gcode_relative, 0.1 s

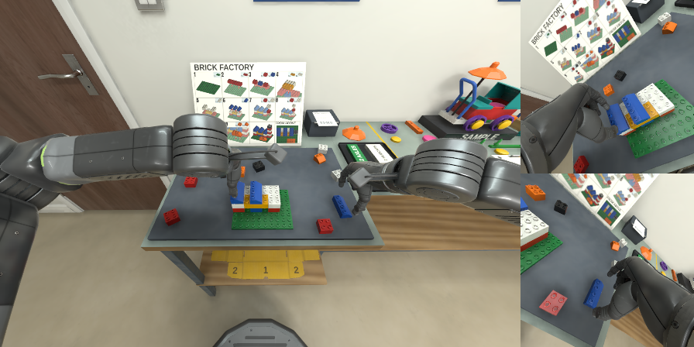R 457 -232 71, 0 0 -100, 100 8 0, 48, tips 15 3 125, 15 90 125, 6 44 74, -10 40 66, -21 39 59. L 472 61 99, 0 0 -100, -100 0 0, 23, tips 15 -20 124, 15 -71 125, 6 -44 74, -10 -41 66, -21 -39 60. Base. Head 0 34. Camera 184 -1 436, 70 0 -72, 0 -100 0

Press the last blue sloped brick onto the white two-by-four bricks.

T1 G91 G1 X0.0 Y0.0 Z0.0 A0.0 B0.0 C0.0 S48.0
T2 G91 G1 X0.0 Y0.0 Z0.0 A0.0 B0.0 C0.0 S9.6
T2 M100 (thumb) -0.1 -2.7 0.0
T2 M100 (index) 0.0 3.7 0.1
